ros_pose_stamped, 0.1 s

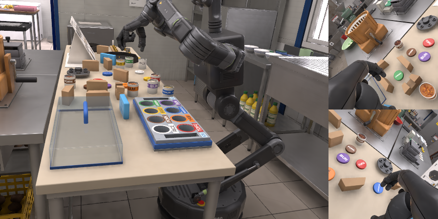R 426 -253 185, 0 0 -100, 100 3 0, 66, tips 15 6 124, 23 87 126, 6 87 125, -10 40 66, -22 39 59. L 474 131 238, 0 0 -100, -97 24 0, 66, tips 15 -6 124, 24 -87 126, 6 -87 125, -10 -40 66, -22 -39 60. Base. Camera 631 1343 457, -24 -90 -37, -97 22 8
right_pose: {position: {x: 0.4260, y: -0.2529, z: 0.1847}, orientation: {x: 0.696, y: 0.718, z: 0.000, w: 0.000}}
right_gripper: {position: 0.0659}
right_thumb: {thumb_x: 0.0151, thumb_y: 0.0065, thumb_z: 0.1243}
right_index: {index_x: 0.0234, index_y: 0.0875, index_z: 0.1256}
right_middle: {middle_x: 0.0060, middle_y: 0.0873, middle_z: 0.1254}
right_ring: {ring_x: -0.0102, ring_y: 0.0404, ring_z: 0.0662}
right_little: {little_x: -0.0217, little_y: 0.0387, little_z: 0.0593}
left_pose: {position: {x: 0.4737, y: 0.1315, z: 0.2382}, orientation: {x: -0.616, y: 0.788, z: 0.002, w: 0.001}}
left_gripper: {position: 0.0658}
left_thumb: {thumb_x: 0.0152, thumb_y: -0.0065, thumb_z: 0.1243}
left_index: {index_x: 0.0237, index_y: -0.0875, index_z: 0.1256}
left_middle: {middle_x: 0.0059, middle_y: -0.0871, middle_z: 0.1253}
left_ring: {ring_x: -0.0097, ring_y: -0.0403, ring_z: 0.0664}
left_little: {little_x: -0.0215, little_y: -0.0387, little_z: 0.0602}
base: {forward: 0.0000, left: 0.0000, turn_left: 0.000}

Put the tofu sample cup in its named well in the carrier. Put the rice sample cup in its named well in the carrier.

right_pose: {position: {x: 0.4028, y: -0.3034, z: 0.1700}, orientation: {x: 0.686, y: 0.728, z: 0.000, w: -0.001}}
right_gripper: {position: 0.0578}
right_thumb: {thumb_x: 0.0152, thumb_y: 0.0144, thumb_z: 0.1243}
right_index: {index_x: 0.0234, index_y: 0.0829, index_z: 0.1256}
right_middle: {middle_x: 0.0060, middle_y: 0.0828, middle_z: 0.1253}
right_ring: {ring_x: -0.0102, ring_y: 0.0405, ring_z: 0.0661}
right_little: {little_x: -0.0214, little_y: 0.0387, little_z: 0.0592}
left_pose: {position: {x: 0.4468, y: 0.0930, z: 0.2181}, orientation: {x: -0.552, y: 0.834, z: 0.000, w: 0.000}}
left_gripper: {position: 0.0581}
left_thumb: {thumb_x: 0.0152, thumb_y: -0.0144, thumb_z: 0.1243}
left_index: {index_x: 0.0237, index_y: -0.0829, index_z: 0.1255}
left_middle: {middle_x: 0.0058, middle_y: -0.0832, middle_z: 0.1253}
left_ring: {ring_x: -0.0097, ring_y: -0.0404, ring_z: 0.0653}
left_little: {little_x: -0.0214, little_y: -0.0387, little_z: 0.0592}
